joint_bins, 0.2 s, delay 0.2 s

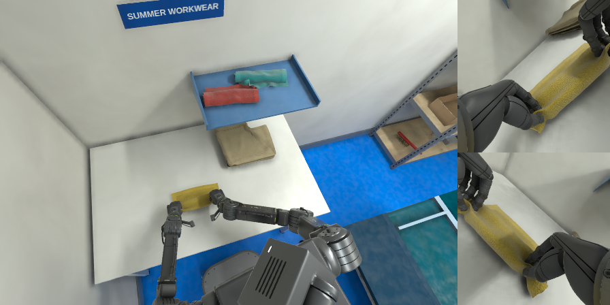R joints 21 17 -62 86 -14 -55 71, 477 -5 29, 14 11 -98, 99 5 14, 5, tips 14 26 106, 19 43 106, 3 44 106, -10 39 102, -23 40 92. L joints 4 23 -26 90 14 -40 16, 497 162 29, 13 -9 -99, -96 22 -14, 3, tips 13 -28 105, 19 -44 106, 4 -43 106, -10 -38 102, -24 -40 92. Torso joints 870. Base. Camera 151 126 1214, 40 -24 -88, -42 -91 6

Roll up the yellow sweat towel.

138 124 134 123 155 116 115 0 128 129 127 128 128 128 128 128 128 128 128 128 128 128 128 143 125 126 121 137 102 126 0 128 128 128 128 128 128 128 128 128 128 128 128 128 128 128 128 128 128 128
